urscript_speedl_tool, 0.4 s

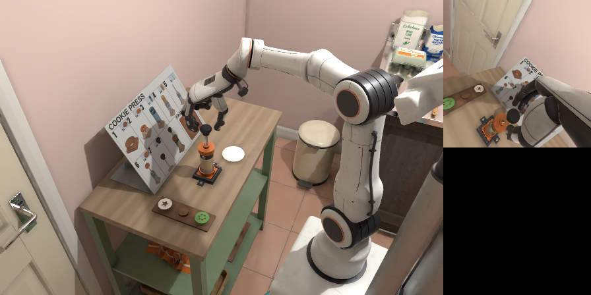R -51 821 990, 0 100 0, -100 0 8, 50, tips 21 31 176, 33 102 178, 9 102 178, -14 58 91, -30 56 83. Base. Camera 1057, 0 68 73, 100 0 0

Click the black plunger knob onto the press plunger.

speedl(in_tool([0.082, -0.099, -0.131, 0.00, 0.00, 0.00]), a=5)
rq_move(161)
set_thumb([0.000, 0.000, 0.000])
set_index([0.000, 0.000, 0.000])
set_middle([0.000, 0.000, 0.000])
set_ring([0.000, -0.003, 0.004])
set_little([0.001, 0.000, 0.003])
set_base([0.000, 0.000, 0.000])
